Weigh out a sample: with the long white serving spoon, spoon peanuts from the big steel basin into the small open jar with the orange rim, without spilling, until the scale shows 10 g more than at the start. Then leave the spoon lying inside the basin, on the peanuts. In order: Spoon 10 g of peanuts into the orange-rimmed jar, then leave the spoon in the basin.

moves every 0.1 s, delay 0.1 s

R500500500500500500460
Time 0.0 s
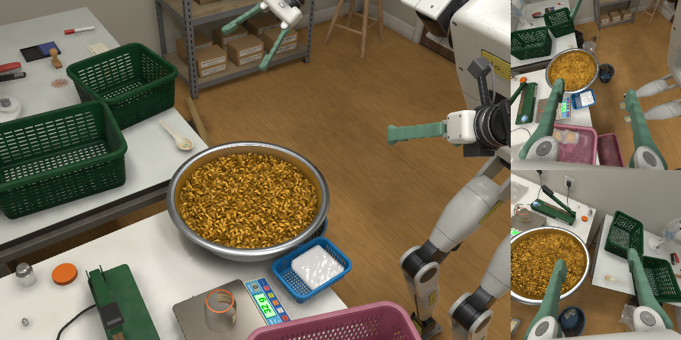C541 R492661551430561462431458559124e593595637 L577642439471566569596519521124e649621340

R498502501500501500460
R494505504499502499460
R487510508497505498460
R481515511496507498460
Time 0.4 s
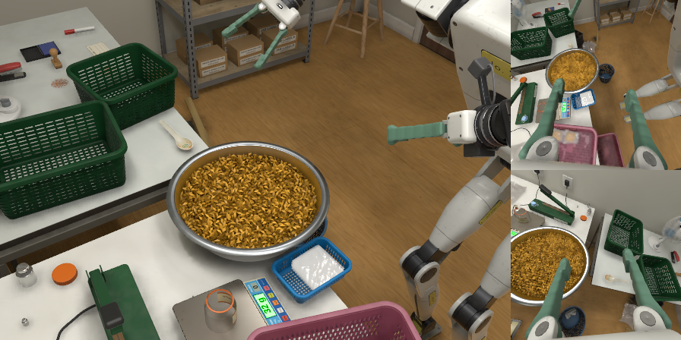C541 R491662552430561463432460561101e592595637 L577642439471566569596519521124e649621340

R475522514495510497460
R469527518494513496473
R465530521493514495500
R463531522492515495500
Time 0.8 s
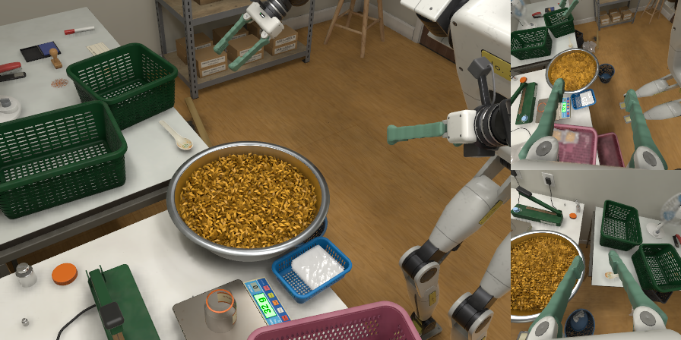C541 R479672559428562469441469575053e585600637 L577642439471566569596519521124e649621340

R463532523492515495500
R462531523493515495500
R463531522493516495500
R465530520493516495500
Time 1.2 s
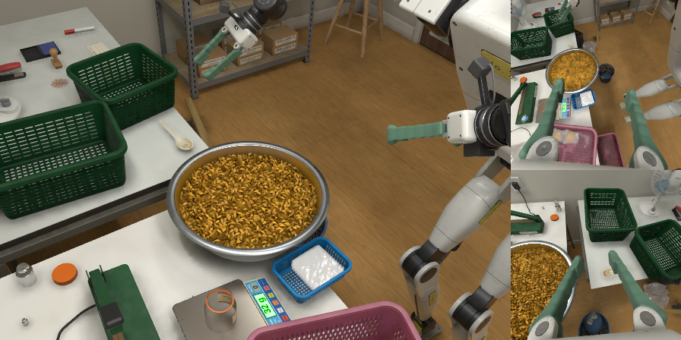C541 R462686569428565478457483589052e574610635 L577642439471566569596519521124e649621340

R470528519494516495500
R476524517495517495500
R482521515496517495500
R486518512496517495500
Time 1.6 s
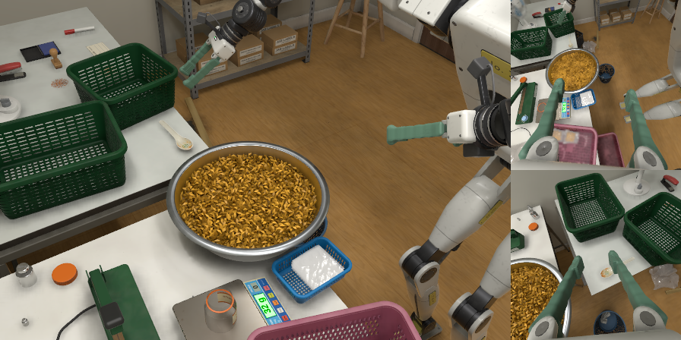C541 R451697576429569487476494597052e564622631 L577642439471566569596519521124e649621340

R490517511497517495500
R494516510498518495500
R495514509498518495500
R495514509498517494500
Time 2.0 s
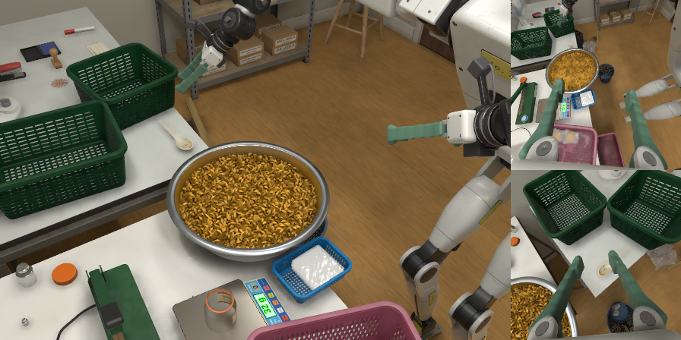C541 R446705582434575503505501600052e556633627 L577642439471566569596519521124e649621340

R495514509497517494500
R495515508497518494500
R495515508498518495500
R495515508498517495500e480515475
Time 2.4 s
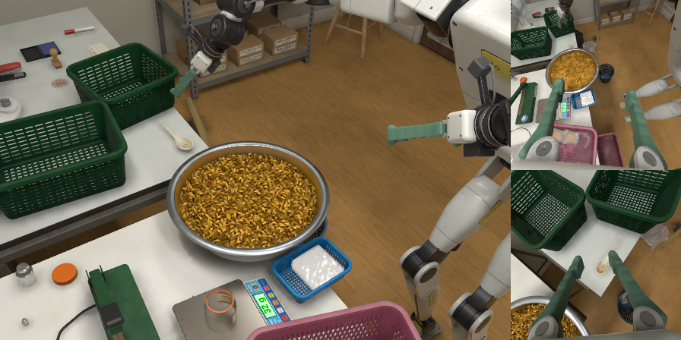C541 R444712586443581515530504595052e548644619 L577642439471566569596519521124e649621340

R495515509498517494500
R495514509498517494500
R496515508498517494500
R496515508498517495500
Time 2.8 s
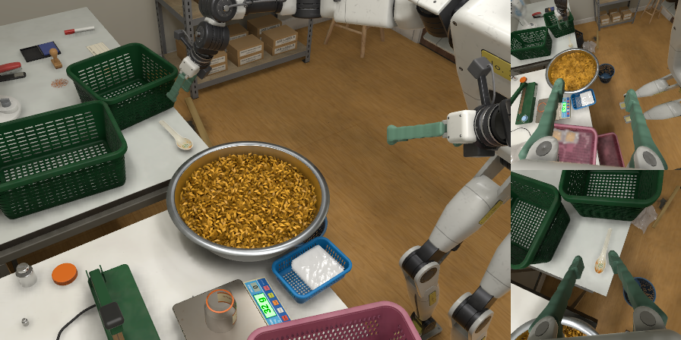C541 R442718590455586524554504584052e540650608 L577642439471566569596519521124e649621340

R496515508498517495500
R496514508498517495500
R496512507498515495500
R497510505498512496500
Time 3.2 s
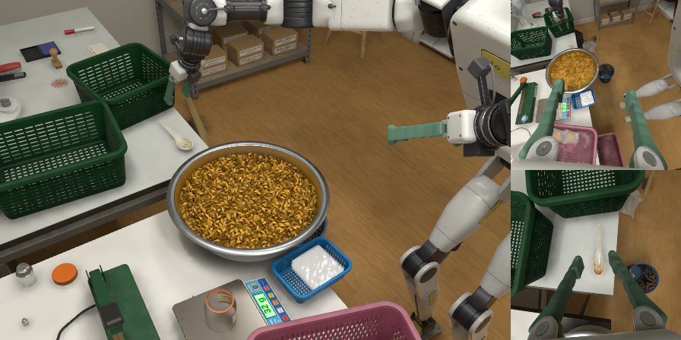C541 R440724593468590530572502570052e532652595 L577642439471566569596519521124e649621340

R498507504499508498500
R499504503500505499500
R499502502500503499500
hold
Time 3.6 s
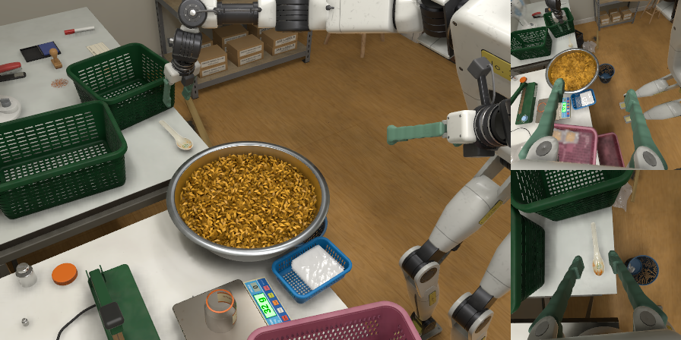C541 R439727595477592531581500559052e528651586 L577642439471566569596519521124e649621340

hold
hold
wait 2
R500502500 L500501500
R500508501e499506500 L500507500e496512500
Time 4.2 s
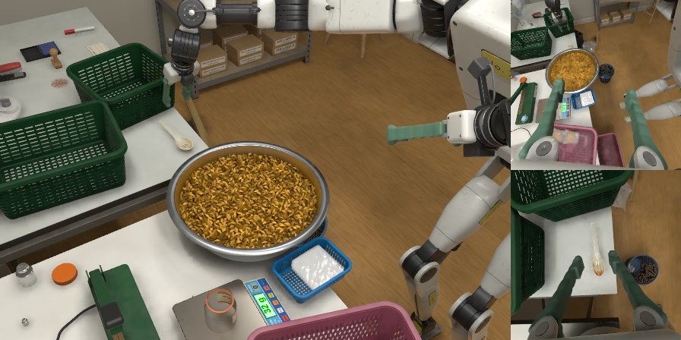C541 R439728595477592532581500559052e527651585 L577642439471566569596519521124e649621340

R501516501e499515500 L499515500e491525501
R501523500e499520500 L499523500500500499500e491532501
R500522500500500500500e499519500 L499521500e493528500
R499518500e498518501 L500518500e495524500
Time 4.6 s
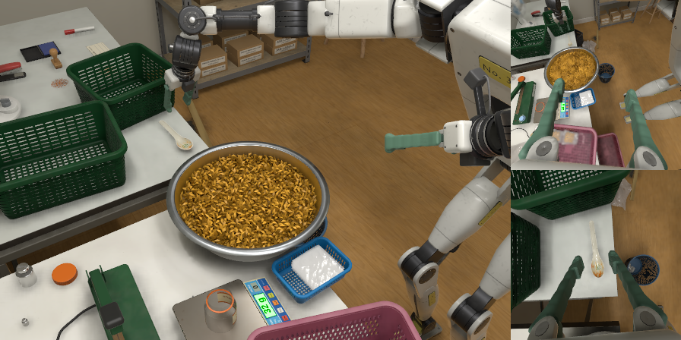C541 R440734595478592532581499559052e527656586 L577648439472566570596519521124e647630340

R499517499e498519502 L501518500e494524500
R500519499e499522502 L501520500e493527500
R500517500e499521502 L500517501e493526500
R499510500e499515503 L500510501e493519501
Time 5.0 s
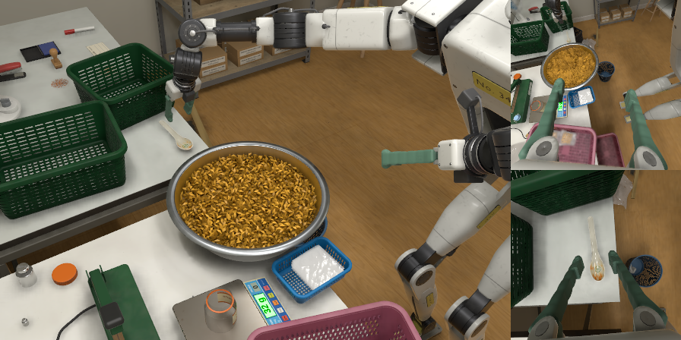C541 R439742595478592532581499559052e526665586 L577655439472566570596519521124e644641340

R499502500 L500503500500500501500e495508501
hold
L501500500
R500502500500500500500
